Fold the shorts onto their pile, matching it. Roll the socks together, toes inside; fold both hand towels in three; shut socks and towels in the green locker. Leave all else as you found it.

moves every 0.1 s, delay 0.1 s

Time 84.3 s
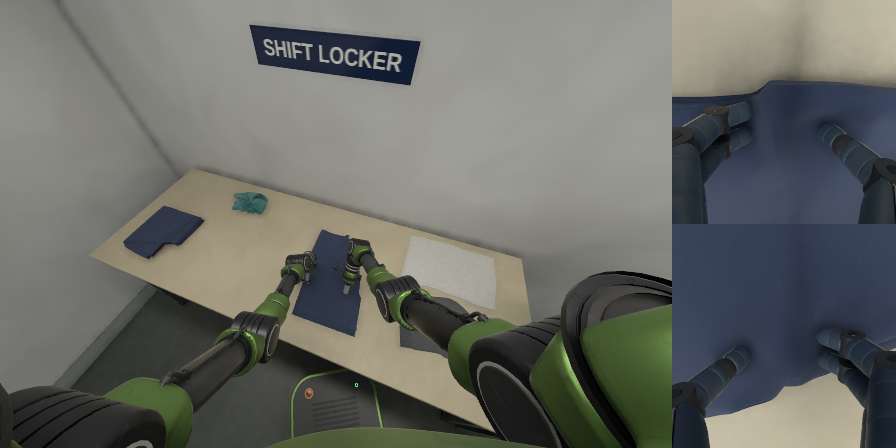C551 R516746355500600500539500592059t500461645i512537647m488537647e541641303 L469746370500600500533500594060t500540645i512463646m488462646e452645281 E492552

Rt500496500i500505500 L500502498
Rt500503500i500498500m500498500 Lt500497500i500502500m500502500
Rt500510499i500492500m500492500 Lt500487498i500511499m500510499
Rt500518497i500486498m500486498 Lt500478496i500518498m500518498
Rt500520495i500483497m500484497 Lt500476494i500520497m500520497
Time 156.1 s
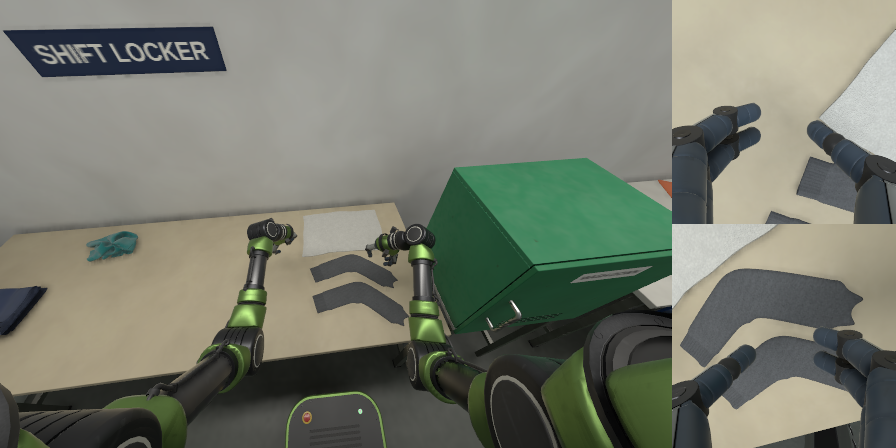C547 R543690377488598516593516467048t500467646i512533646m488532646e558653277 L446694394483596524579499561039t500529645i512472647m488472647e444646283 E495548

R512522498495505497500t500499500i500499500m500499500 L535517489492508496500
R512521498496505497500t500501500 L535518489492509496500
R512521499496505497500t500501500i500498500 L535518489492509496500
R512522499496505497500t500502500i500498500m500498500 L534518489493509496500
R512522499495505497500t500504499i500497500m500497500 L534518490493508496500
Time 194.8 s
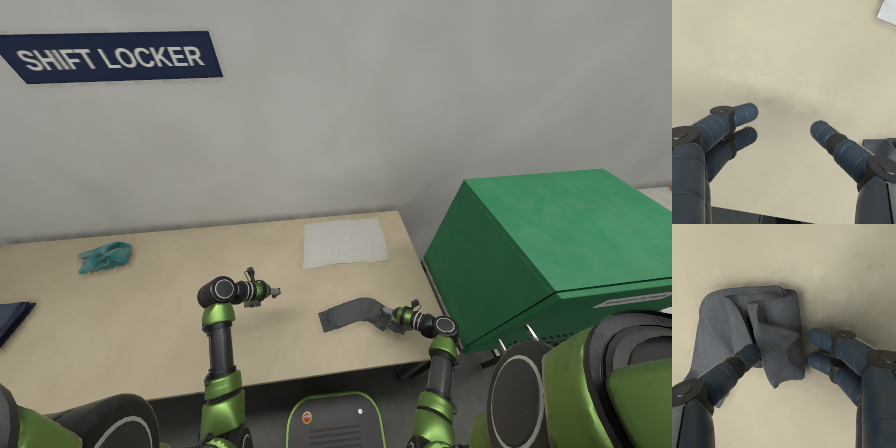C547 R550723329463589526573546449040t500471646i512528646m488528646e546655232 L436693336497597526595495530045t500532646i512470647m488469647e446657236 E495548

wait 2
R499500499t500503499i500499500m500499500
R499500500499500499500t500508498i500496499m500496499
R498501501t500502499i500499500m500499500
R498501501t500507498i500494499m500494499
R497501501499500499500t500501501i500498501m500498501
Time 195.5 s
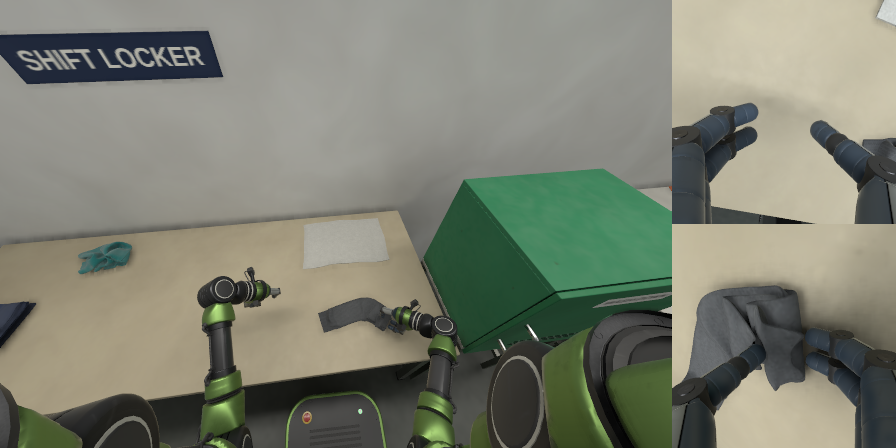C547 R550723329464590525573544449033t500476645i512526646m488526646e546655233 L436693336497597526595495530045t500532646i512470647m488469647e446657236 E495548

Rt500502501i500496501m500496501
R498500501i500497501m500497501
R498501501500501499500t500509497i500492498m500492498
R497501501500500498500t500520492i500485495m500485495
R497501501499500498500t500525488i500481492m500480492
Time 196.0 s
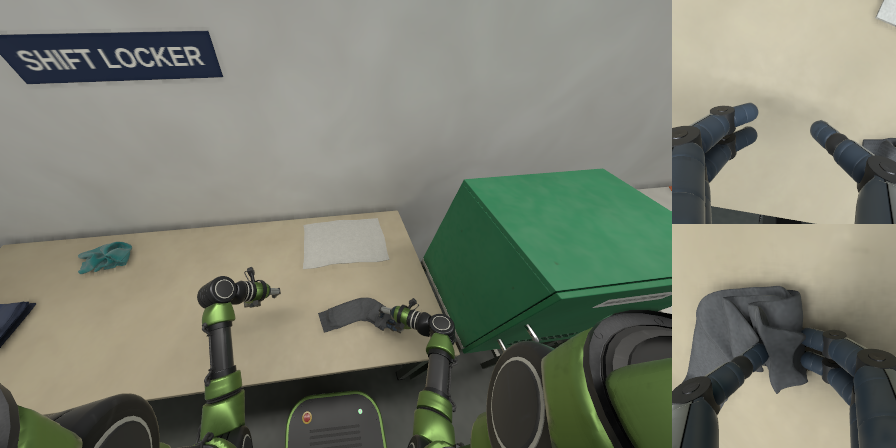C547 R549724330465590525574543448018t500483644i512519646m488519646e547655232 L436693336497597526595495530045t500532646i512470647m488469647e446657236 E495548

R497501501t500518492i500485495m500485495
R498501501t500511496
R498501500499500499500i500490497m500490497
R498501501t500512495i500488496m500488496
R498500500499500498500
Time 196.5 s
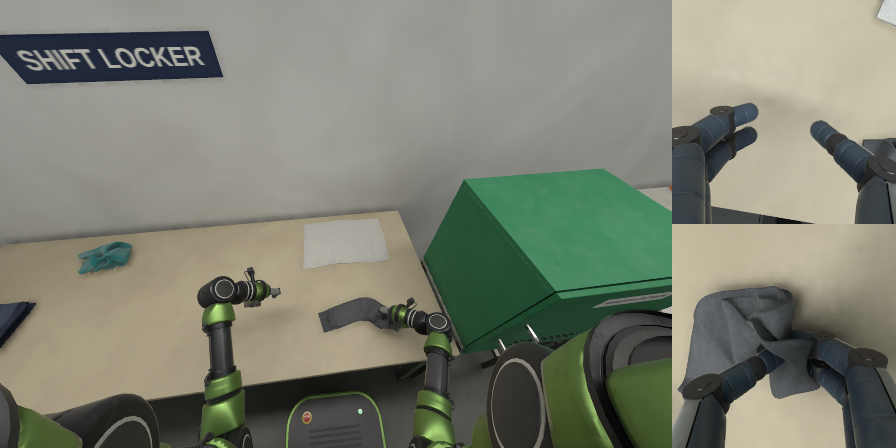C547 R548725331467591523575541447002t500493641i512512644m488512644e548655232 L436693336497597526595495530045t500532646i512470647m488469647e446657236 E495548

R499500500499500497500t500514493i500486494m500486494
R499500500498501497500t500516492i500485493m500485493
R499500500498500497500i500484493
R499500500498500497500m500484493
R499500500498500497500
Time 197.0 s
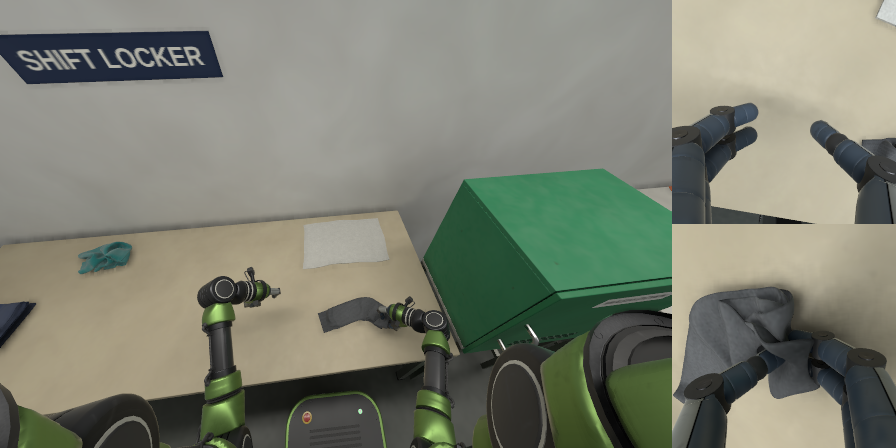C547 R548725331470593521576537446001t500493641i512512645m488511645e548655232 L436693336497597526595495530045t500532646i512470647m488469647e446657236 E495548

Rt500516491
hold
hold
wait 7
R499498499496500495500
R498496500493500490500
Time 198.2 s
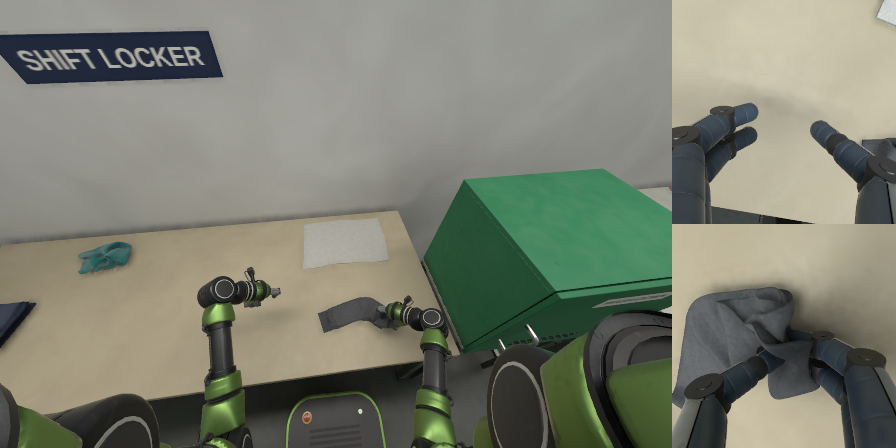C547 R547725331472594520577534446001t500494641i512512645m488511645e549655232 L436693336497597526595495530045t500532646i512470647m488469647e446657236 E495548

R497494501490500487500
R497493502490500486500
R497492502490500486500i500483493
R497492502490500485500t500516492
R496492502490500485500
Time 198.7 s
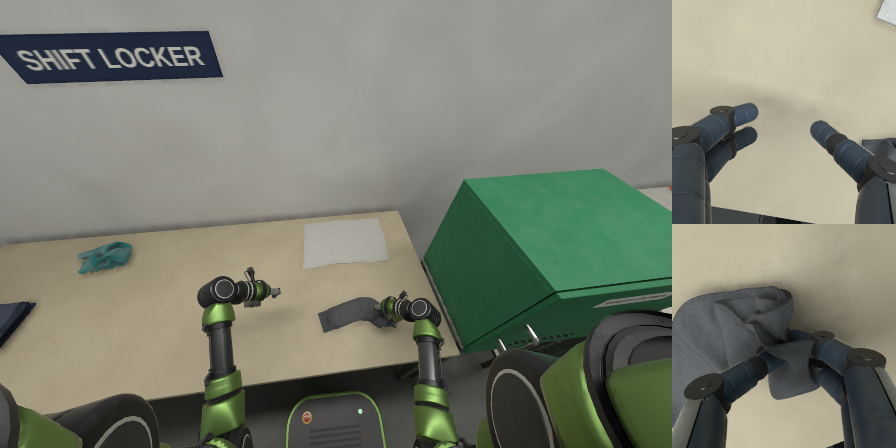C547 R547723331490599507581512443001t500494641i512512645m488511645e553656234 L436693336497597526595495530045t500532646i512470647m488469647e446657236 E495548

R496492502490500485500
R496493502490500486500m500483492
R497494502489500486500t500516491
R496494502489500486500i500482492
R495495502489500486500t500516492
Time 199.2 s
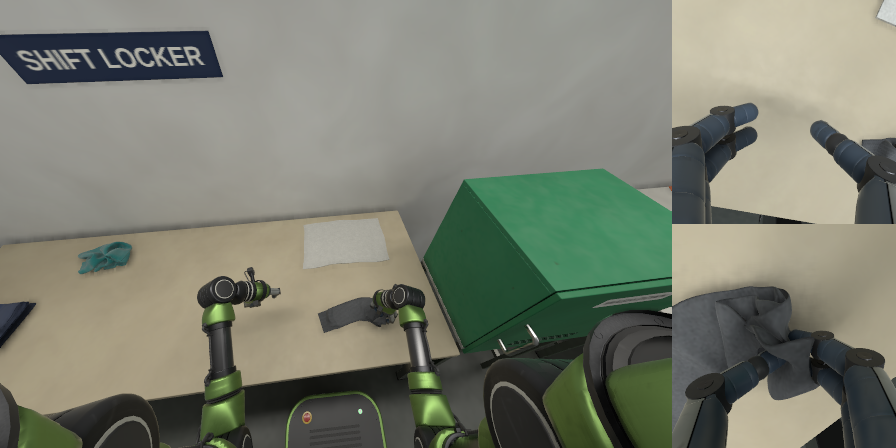C547 R546720332512599492581486443000t500495640i512512645m488512645e555657242 L436693336497597526595495530045t500532646i512470647m488469647e446657236 E495548

R495495502490500486500
R495495503490500486500
R495496503490500485500
R494496504490500485500
R494496504490500486500
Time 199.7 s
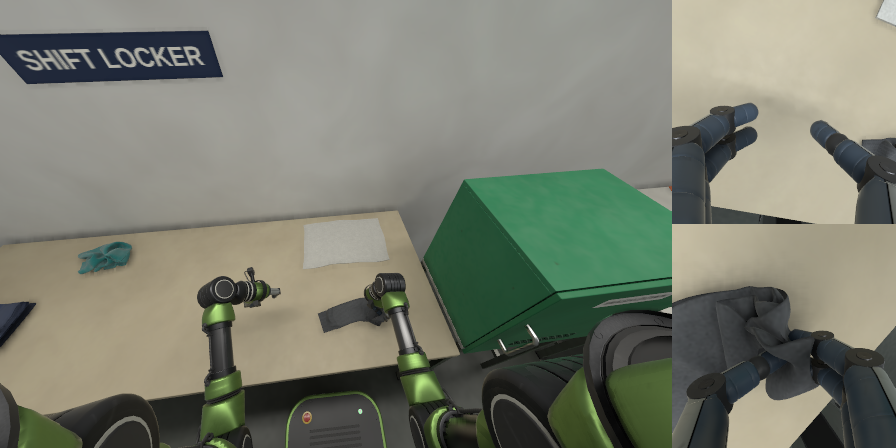C547 R544719333532592477575461447000t500495640i512512646m488512645e554657253 L436693336497597526595495530045t500532646i512470647m488469647e446657236 E495548

R494496504490500486500m500483492
R494496503490500486500t500514493i500482492
R495496503490500486500i500483492
R495497503490500486500m500483493
R494497503490500486500
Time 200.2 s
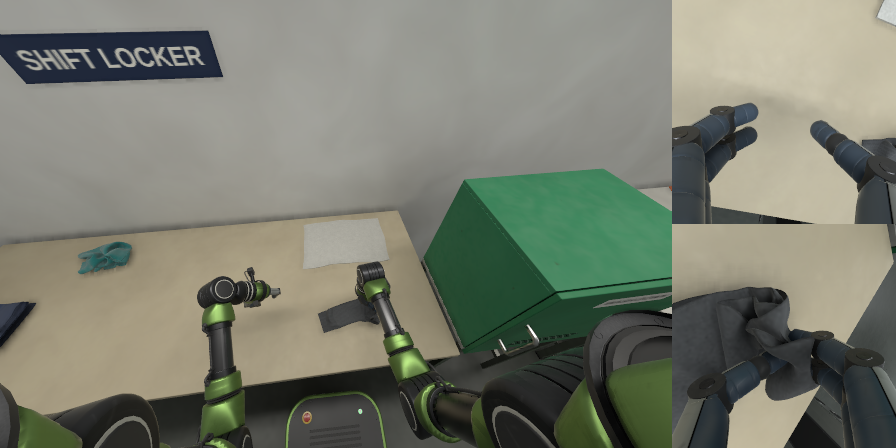C547 R542717334550579465565439454000t500496640i512512646m488512645e550656264 L436693336497597526595495530045t500532646i512470647m488469647e446657236 E495548

R494499503489500486500
R493500504490500486500t500513494
R493501504490500486500t500512494i500484493m500484493
R493501504490500486500m500485493
R493502505490500486500t500511495i500485493
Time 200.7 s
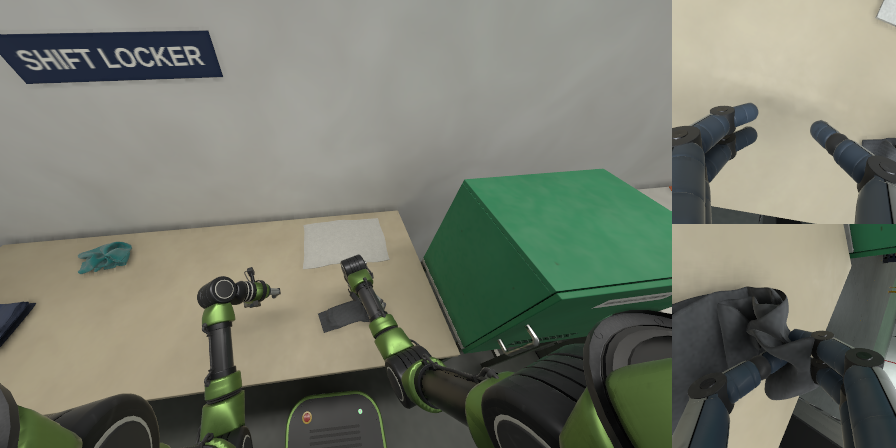C547 R540717336565561454550421465000t500496641i512512646m488512646e543652277 L436693336497597526595495530045t500532646i512470647m488469647e446657236 E495548

R493502505490500486500i500485494m500486494
R492503505490500486500t500510496
R493502504491500487500i500486494
R495501502494500491500t500509496m500487494
Rt500508496i500487494
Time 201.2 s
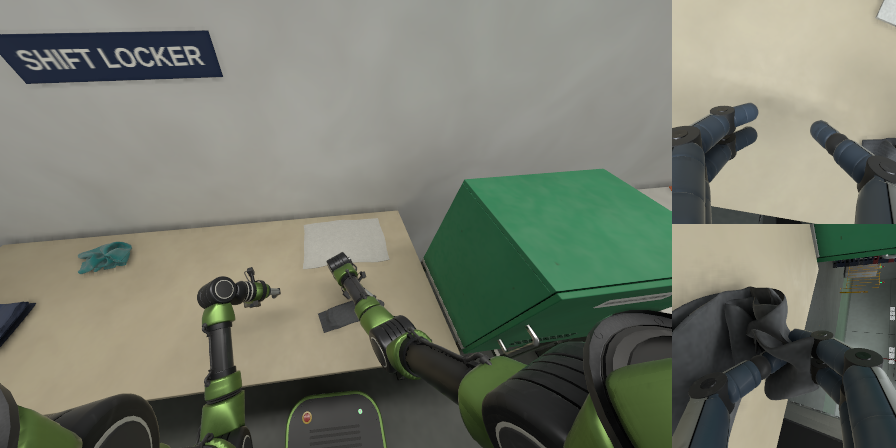C547 R537717338575540447532408477000t500496641i512512646m488512646e534644293 L436693336497597526595495530045t500532646i512470647m488469647e446657235 E495548

Rt500508497i500487495m500488495
Rt500507497i500488495m500489495
hold
Rt500506497
Rt500506498i500489496m500490496
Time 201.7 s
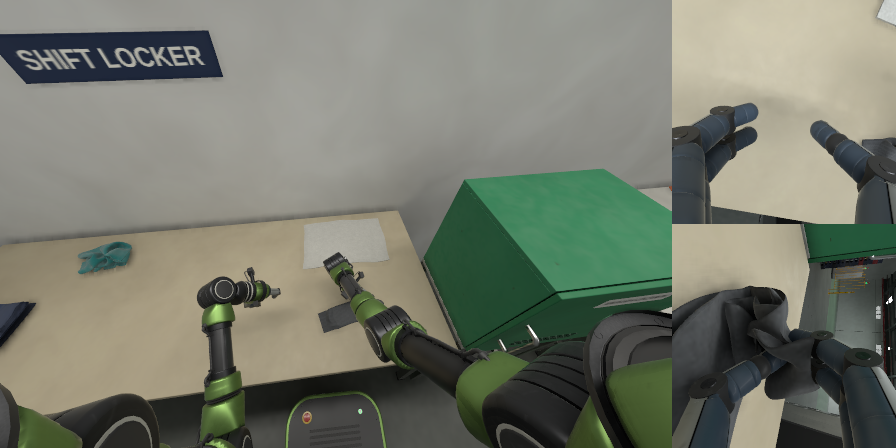C547 R537717338576537446530407478000t500496641i512512647m488512646e534643294 L436692336497597526595495530045t500532646i512470647m488469647e446657235 E495548

hold
R501499500
Rt500506498
Rt500505498i500490496m500491496
Ri500491496
Rt500504499i500492497m500493497
Rt500503499
hold
Rt500503499i500493497
R500500500500499501500m500494498
R497501501501497502500i500494498
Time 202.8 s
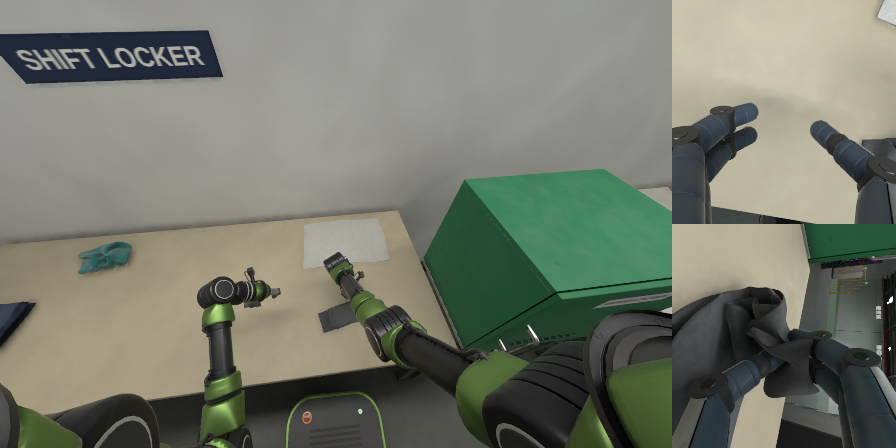C547 R537717338576537446530407478000t500494643i512511647m488511646e534643294 L436693336497597526595495530045t500532646i512470647m488469647e446657235 E495548

R494502502502495503500t500502499m500495498
R492503502503494504500t500502500
R492504502503493505500i500495498
R493504502503493506500
R493503502503493506500t500502499m500496499
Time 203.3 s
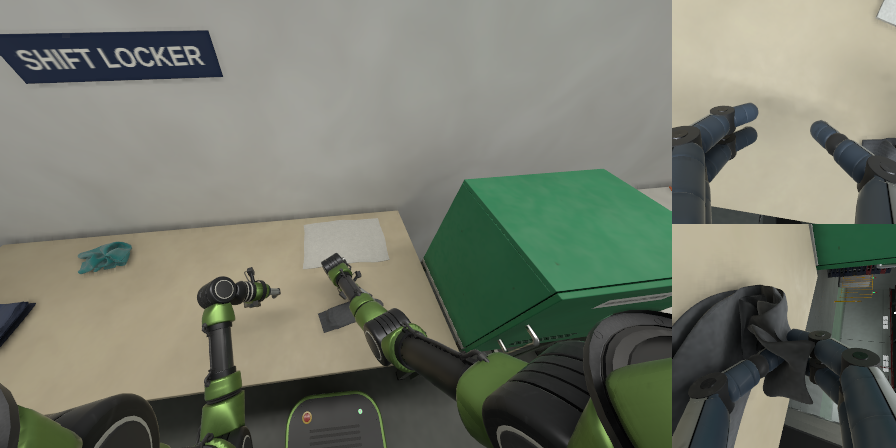C547 R534719339577543453537410478000t500493644i512511647m488510646e534645290 L436693336497597526595495530045t500532646i512470647m488469647e446657235 E495548

R494501502503495506500t500500499i500497498m500498499
R496501501503497505500t500495501i500501499m500502500
R498500500503498505500t500492502i500504500m500504500
R498500500503499505500t500491502i500506501m500506501
R499499500503499505500
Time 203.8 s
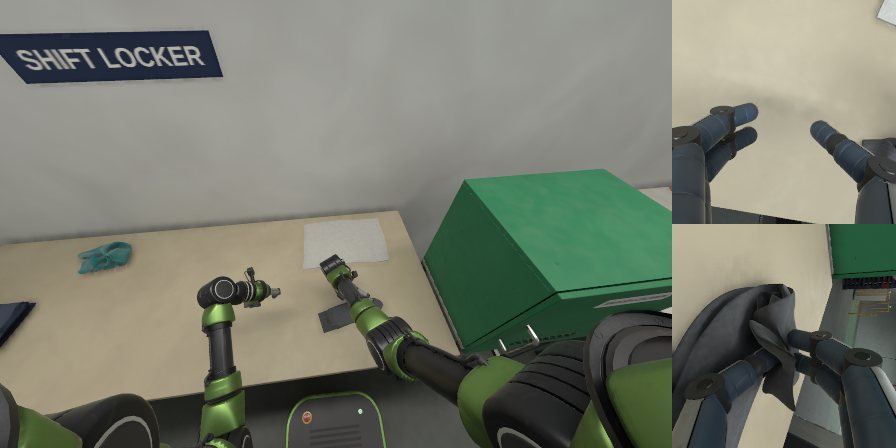C547 R532720341576551460545414477009t500487645i512513646m488513646e536647286 L436693336497597526595495530045t500532646i512470647m488469647e446657235 E495548

R499499500503499505500t500495500i500505500m500505500
R499499500503499505500m500504500
R498500499503499506500t500496500i500504500m500504500
R498499500503499506500i500503500m500503500
R497499500503499506500t500497500i500503500m500503500
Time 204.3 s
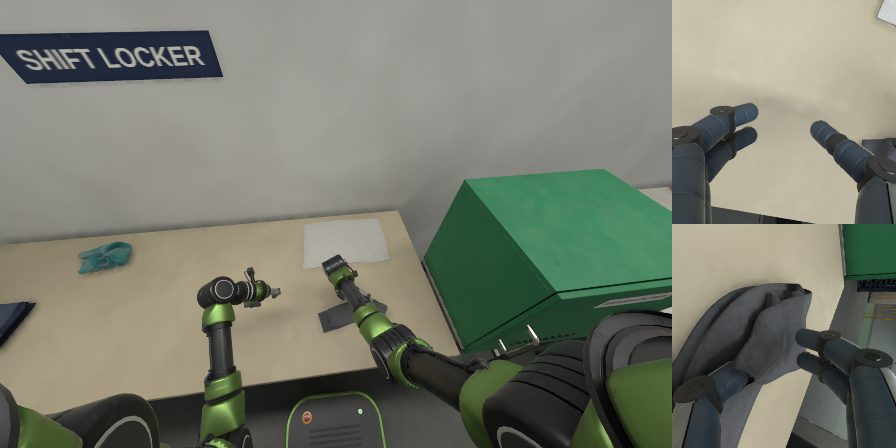C547 R531720341573558463552419474022t500480646i512519647m488519647e538649283 L436693336497597526595495530045t500532646i512470647m488469647e446657235 E495548

R496499501504499508500
R495500501506499511500t500498500i500502500m500503500
R494500502507499514500m500502500
R494500501507498515500t500498500i500502500m500502500
R493499502507498515500
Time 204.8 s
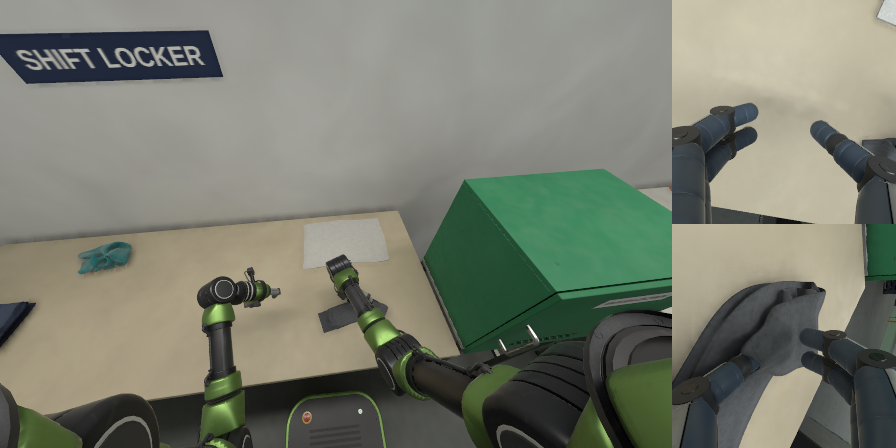C547 R529720342564571469564429470029t500477646i512522647m488523647e542652277 L436693336497597526595495530045t500532646i512470647m488469647e446657235 E495548

R493500502507499514500t500498500i500502500m500502500
R493500503507499514500
R493500503507499515500t500498500i500502500m500502500
R494499502507499515500
R494498502507499515500t500498500i500502500m500502500
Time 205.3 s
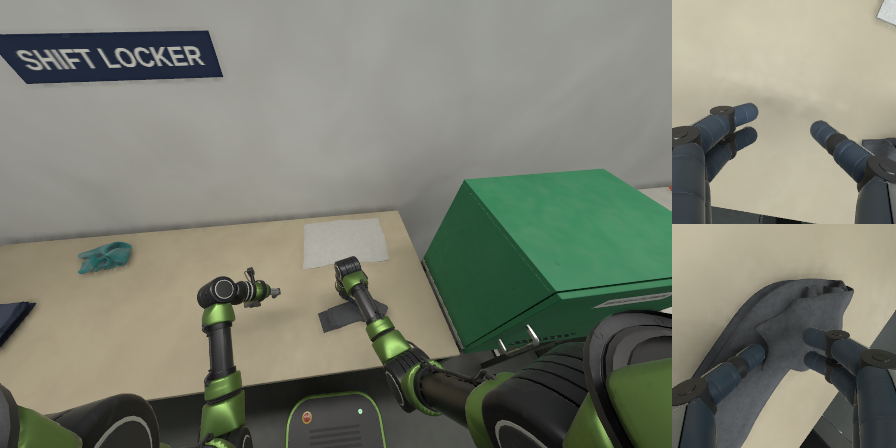C547 R525721344548585478577447465034t500474646i512525647m488525647e546654270 L436693336497597526595495530045t500532646i512470647m488469647e446657236 E495548

R494495501507498514500i500502500
R494493500507498514500t500498500i500503500m500502500
R496489499507497514500i500502500
R499487498507497514500t500498500i500502500m500503500
R504483497509497513500t500498500m500502500
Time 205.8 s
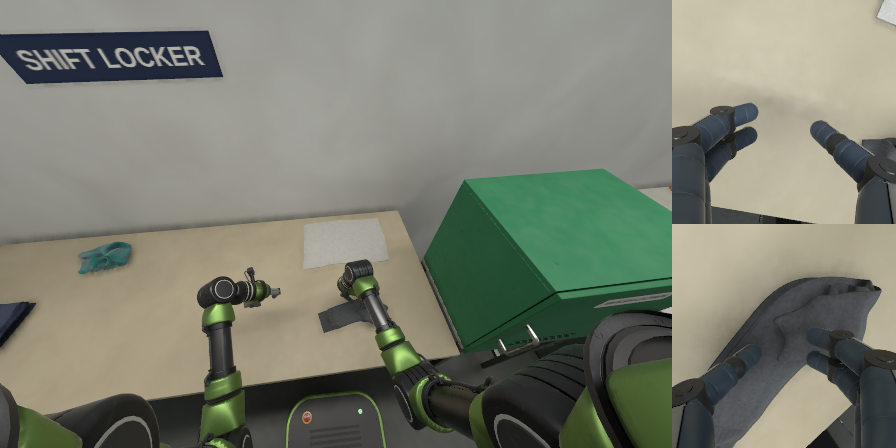C547 R522718344529595488587468463039t500471646i512528647m488527647e551656262 L436693336497597526595495530045t500532646i512470647m488469647e446657236 E495548

R509480494511497512500t500497500i500503500m500503500
R514477492513498511500i500502500
R517475490513498510500t500497500i500503500m500502500
R518474490514498510500
R519474490514498510500t500498500i500503500m500502500
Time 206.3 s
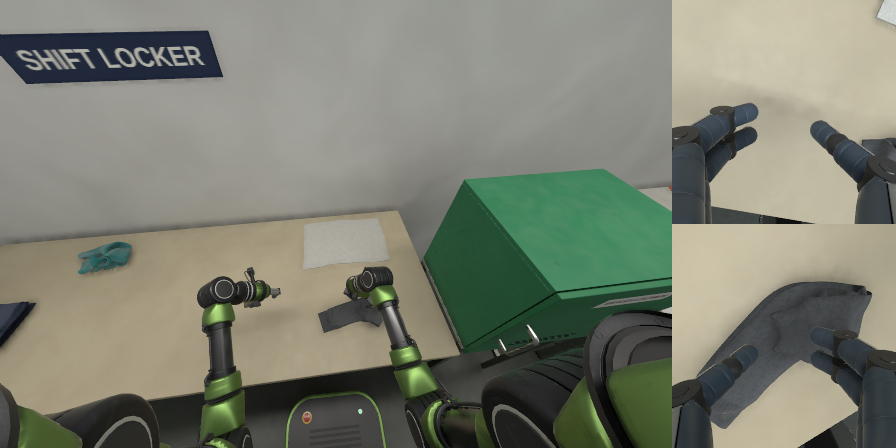C547 R526710342513599505592490463046t500468646i512531647m488531647e555657248 L436693336497597526595495530045t500532646i512470647m488469647e446657236 E495548

R519474490514498510500i500502500
R517475491513498509500
R512483494509498506500
R506491497m500501500
hold
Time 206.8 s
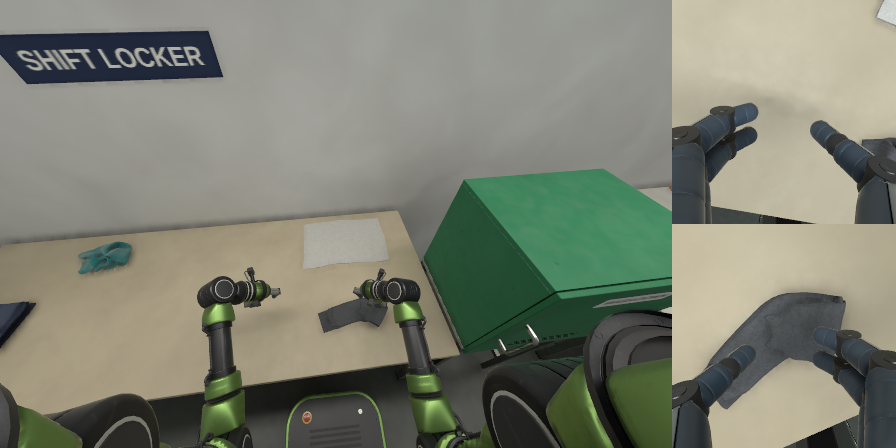C547 R532700340500597522594508466049t500466646i512533647m488532647e556656236 L436692336497597526595495530045t500532646i512470647m488469647e446657236 E495548

hold
hold
hold
hold
R500499498
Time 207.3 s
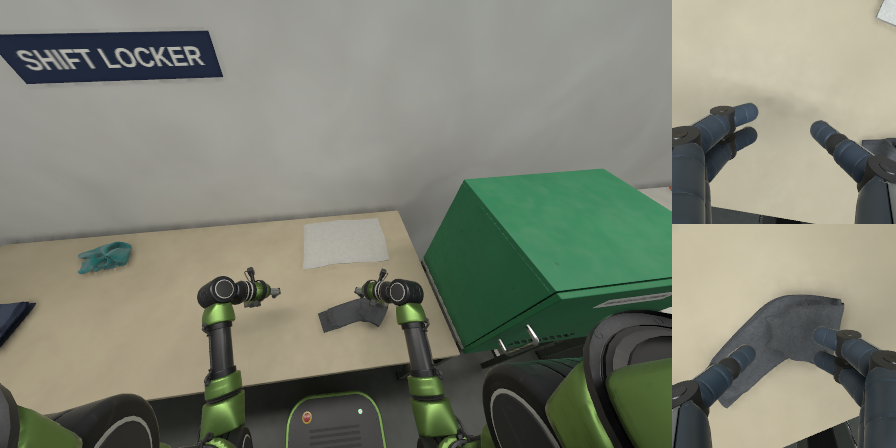C547 R533700340500597523594508466049t500466646i512533647m488533647e556656236 L436693336497597526595495530045t500532646i512470647m488469647e446657236 E495548

R500499498
hold
hold
R494506503499503504500t500501500i500499500m500499500
R489512508498505507500t500506499i500496499m500495499
R484517512498507510500t500504500i500496500m500496500
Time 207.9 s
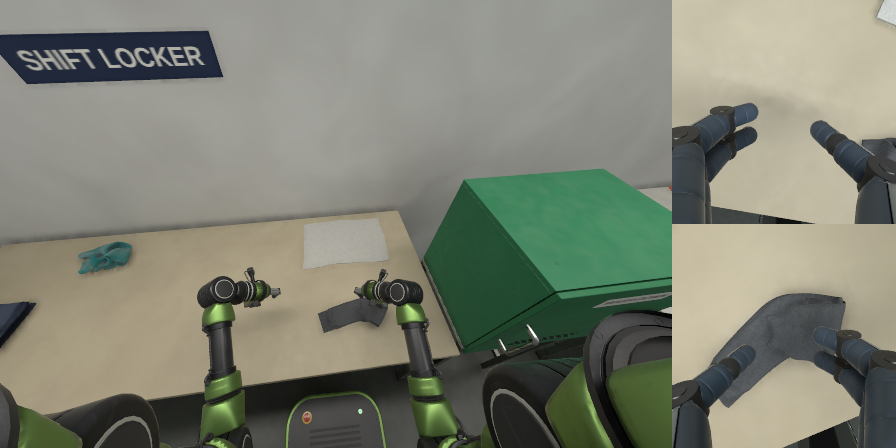C547 R531702341497598521593511464046t500468645i512532647m488531647e556656237 L436693336497597526595495530045t500532646i512470647m488469647e446657236 E495548

R482517513498507510500t500505500i500495500m500495500
R482518513498507511500t500504500i500496500m500495500
R482518513498507511500t500505500i500495500m500495500
R482518513498507511500t500505500i500495500m500495500
R483518513497507511500t500505500i500495500m500495500
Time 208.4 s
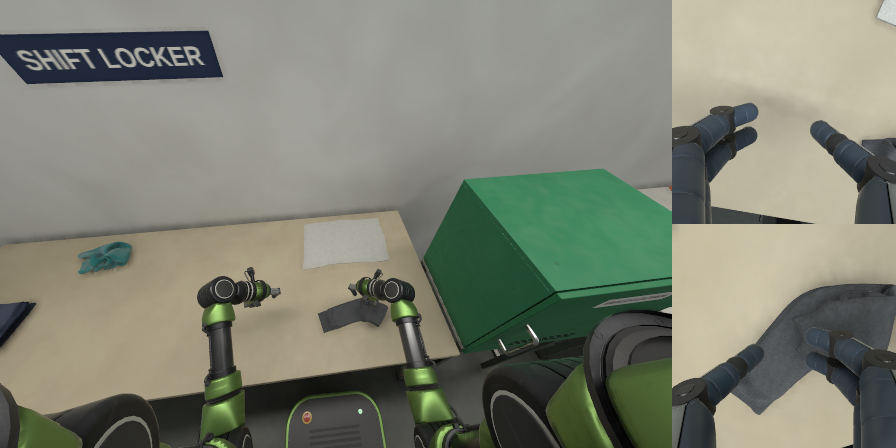C547 R523709346484597519586523454032t500476645i512525646m488524647e556657242 L436693336497597526595495530045t500532646i512470647m488469647e446657236 E495548

R484518512497507510500t500505500i500495500m500495500
R486517511498507510500i500495500m500495500
R489517507499505507500t500503499i500498499m500498499
R492516505t500509497i500494498m500493498
R496515502t500502500i500499500m500498500
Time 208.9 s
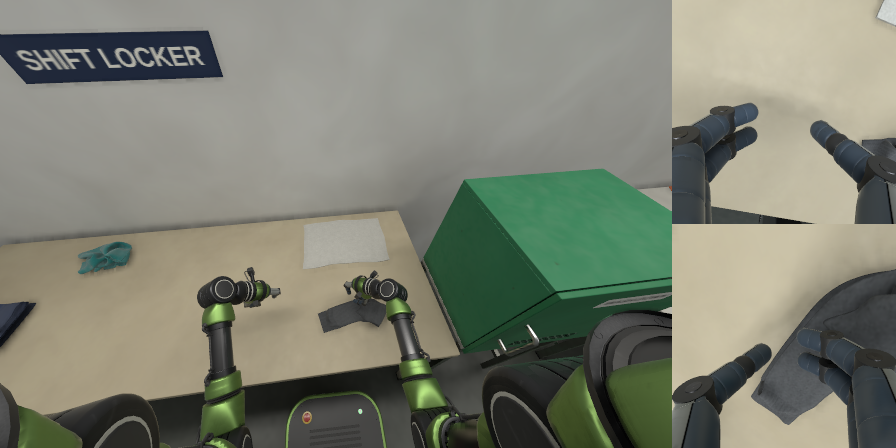C547 R517717351474595517578531446018t500483644i512518646m488518646e555657246 L436693336497597526595495530045t500532646i512470647m488469647e446657236 E495548

R499514500t500505498i500496499m500496499
R501513498t500496502i500501501m500502501
R502511498i500501501
R504509496
R506506495
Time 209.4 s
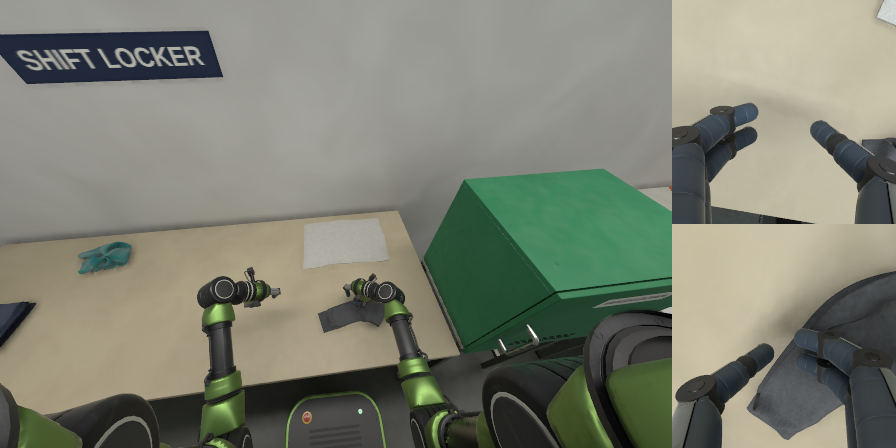C547 R517722351474595517578531446018t500482646i512518646m488517646e555657247 L436693336497597526595495530045t500532646i512470647m488469647e446657236 E495548

R508503493
R510501492
R511500492
R511499492
R511499493
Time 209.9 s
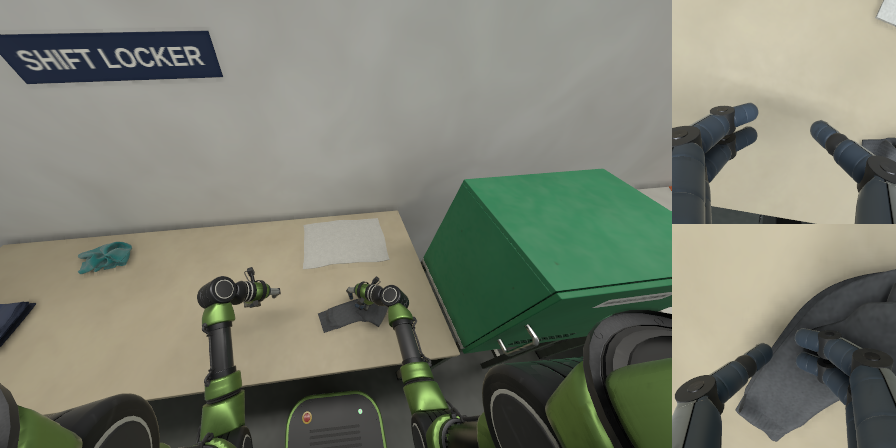C547 R521723348474595518578531446019t500481646i512518646m488517646e555657244 L436693336497597526595495530045t500532646i512470647m488469647e446657236 E495548

R511499492
R510500492
R510500492
R510499492
R511499492
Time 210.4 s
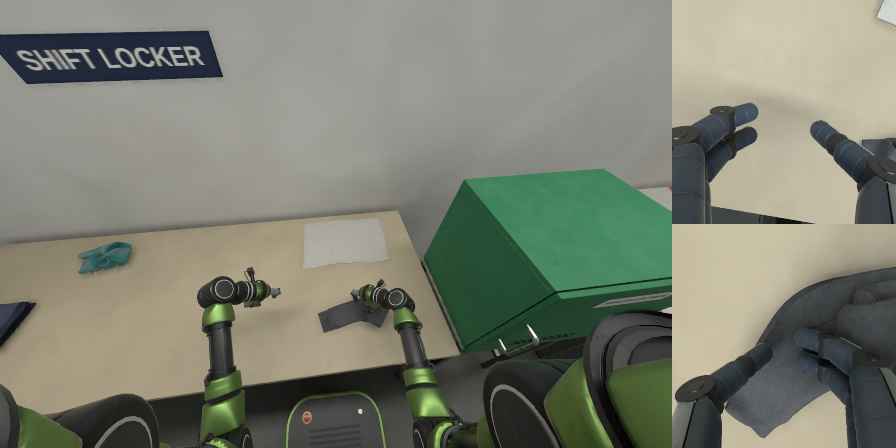C547 R525723345474595518578531446019t500481646i512518646m488517646e555657241 L436693336497597526595495530045t500532646i512470647m488469647e446657236 E495548

R511499492
R511500492
R511500492
R511500492
R511499492
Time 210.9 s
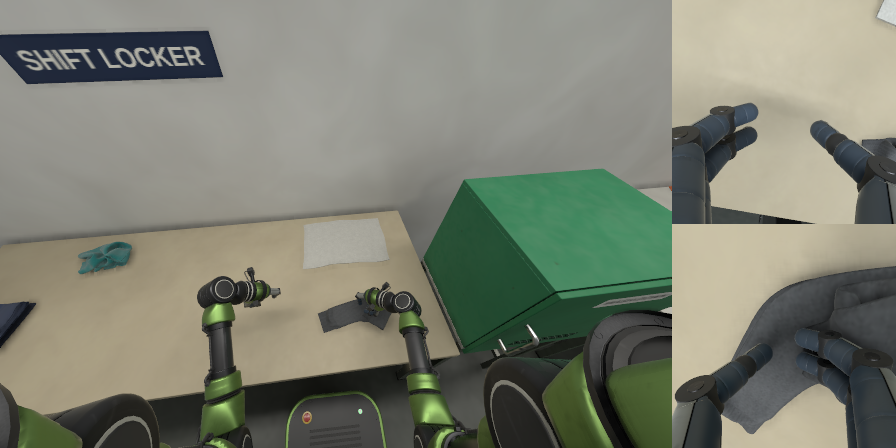C547 R530723342474595518578531446019t500481646i512518646m488517646e554657239 L436693336497597526595495530045t500532646i512470647m488469647e446657236 E495548

R510499492
R507500494
hold
hold
hold
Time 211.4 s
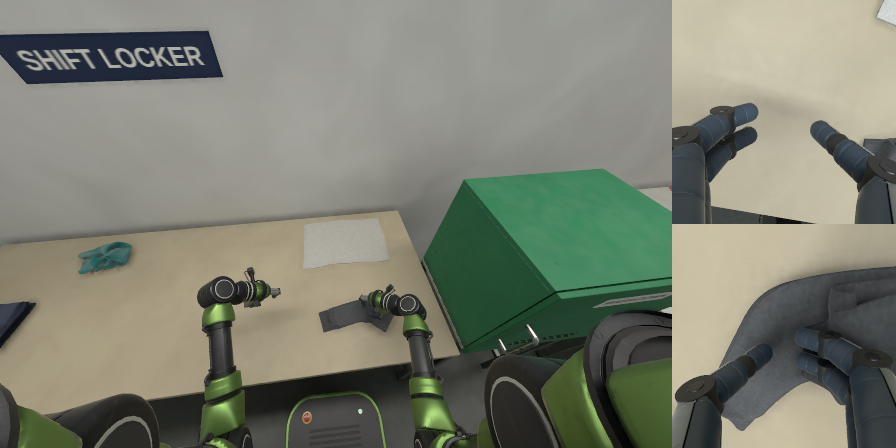C547 R533723340474595517578531446019t500481646i512518646m488517646e554656237 L436693336497597526595495530045t500532646i512470647m488469647e446657236 E495548

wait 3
R500499500
hold
hold
R503500497499500499500
R506500495
R509500493498500498500
R510500493498500498500
R510500493498500497500
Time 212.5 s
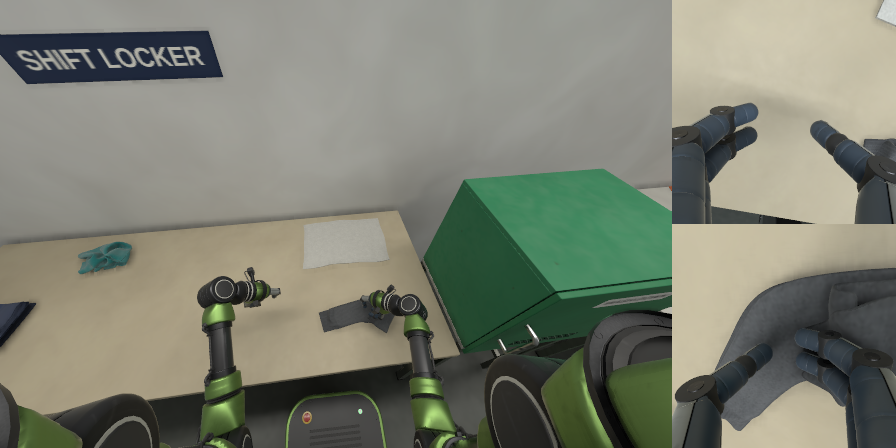C547 R535723339476596516579529446019t500481646i512518646m488517646e554656237 L436693336497597526595495530045t500532646i512470647m488469647e446657236 E495548

R509500493499500497500
R509500493499500497500
R509500493498500497500
R509500493
R509499493498500498500
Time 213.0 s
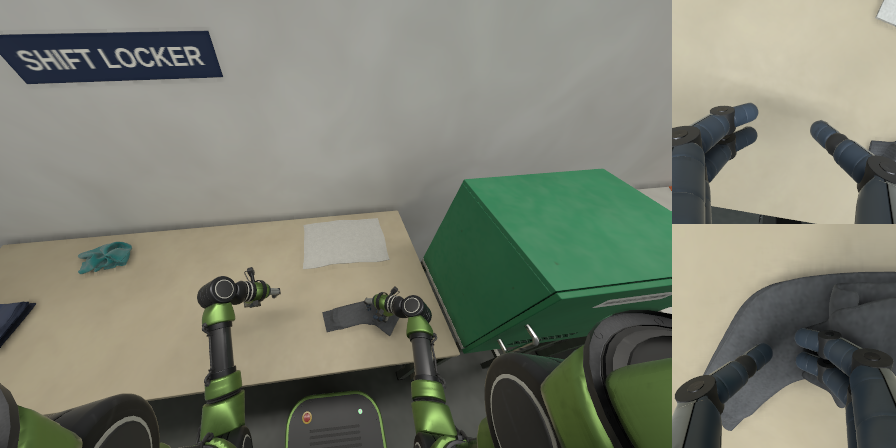C547 R538724337479597514580525445019t500481646i512518646m488517646e553656235 L436693336497597526595495530045t500532646i512470647m488469647e446657236 E495548

R508498494498499498500
R506497495498499497500t500498500i500501500m500502500
R503494497
R500491499t500498500i500503500m500503500
R498487500i500502500
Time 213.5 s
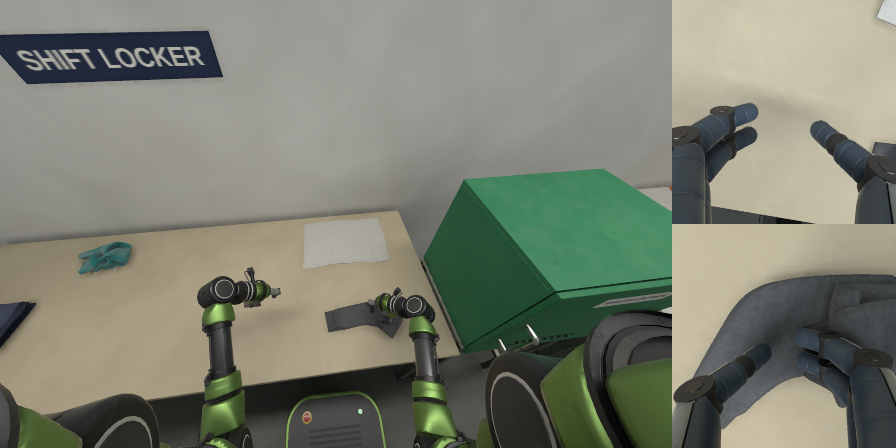C547 R541722335482598511581521445022t500480646i512519646m488519646e553656235 L436693336497597526595495530045t500532646i512470647m488469647e446657236 E495548

R498483501501500499500t500496500i500504500m500504500
R500479499502501495500t500493500i500506500m500506500
R502474497505502490500t500496500i500504500m500503500
R505471494506502486500t500491500i500510500m500509500
R507469492507502485500t500497500i500504500m500504500
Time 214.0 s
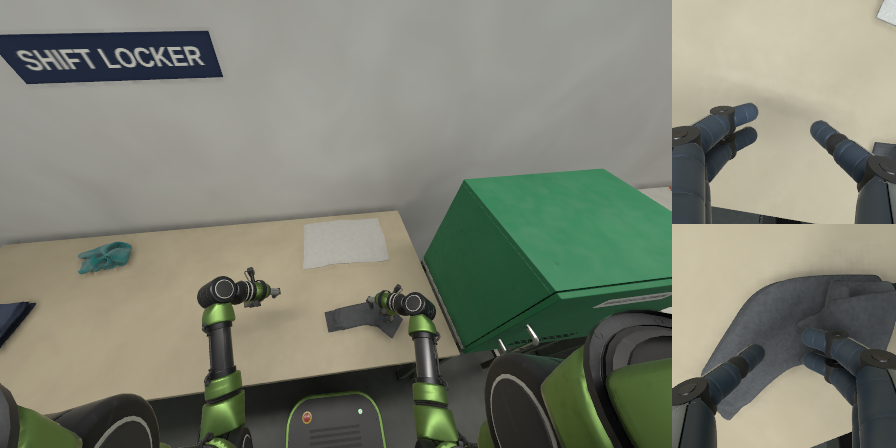C547 R541715335489598514582517445034t500474646i512525647m488524646e553655230 L436693336497597526595495530045t500532646i512470647m488469647e446657236 E495548

R508468491507502484500t500490500i500510500m500511500
R508469491507502485500t500491500i500509500m500510500
R506477494505501489500m500508500
R504487497
hold
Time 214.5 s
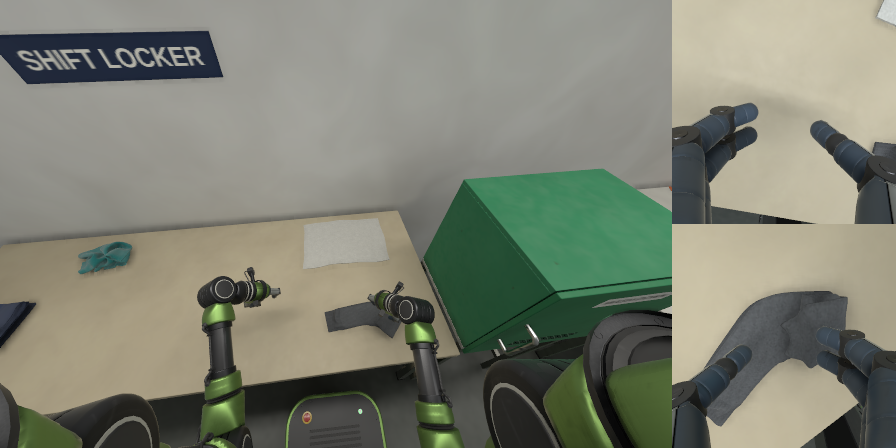C547 R545703332509597524583506444058t500462646i512537647m488537647e555653223 L436693337497597526595495530045t500532646i512470647m488469647e446657236 E495548

hold
hold
R507509493497499504500t500504500i500496500m500496500
R513517488494498508500t500506499
R518525483492497511500t500503500i500497500m500497500
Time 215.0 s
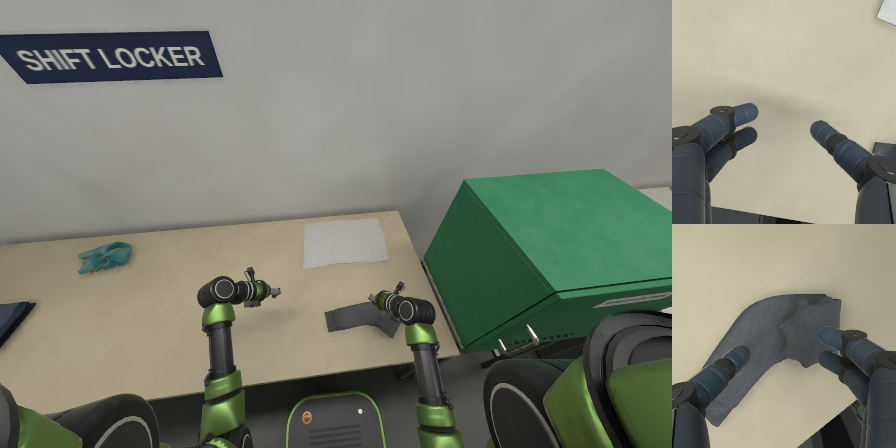C547 R547705331507598521583506445054t500464646i512535647m488535647e554653223 L436693336497597526595495530045t500532646i512470647m488469647e446657236 E495548

R519526483491497512500t500505500i500495500m500495500
R518526484491497513500t500505500i500495500m500495500
R516524486491497512500t500505500i500495500m500495500
R512521489494498508500t500505500i500495500m500495500
R508519492t500505499i500497499m500497499
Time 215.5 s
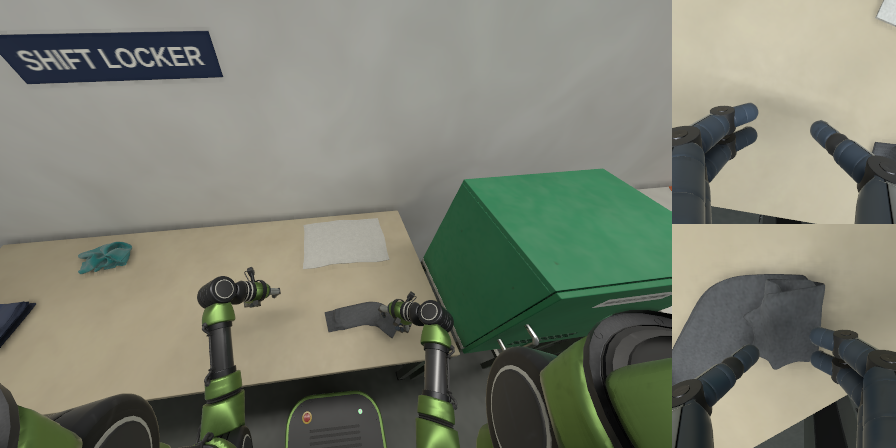C547 R553715324489599509584514447041t500471646i512529647m488529647e548655228 L436693336497597526595495530045t500532646i512470647m488469647e446657236 E495548

R504517495t500512497i500491498m500491498
R502515497t500503500i500498500m500498500
R501514498500500500500t500497501
R500514499
R500510500
